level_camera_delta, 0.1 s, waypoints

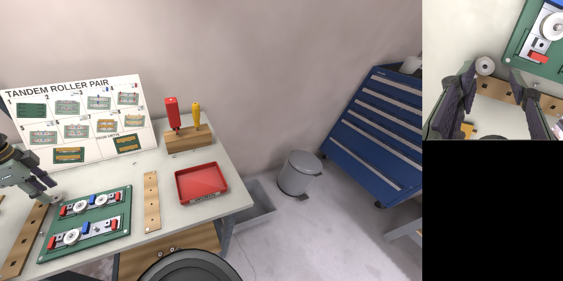R -483 420 238, 0 100 0, 62 0 -78, 45. Base. Head -18 43. Camera 487, 0 68 74, 100 0 0

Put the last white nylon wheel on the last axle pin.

R490519509500528501500 B500500500 E501500
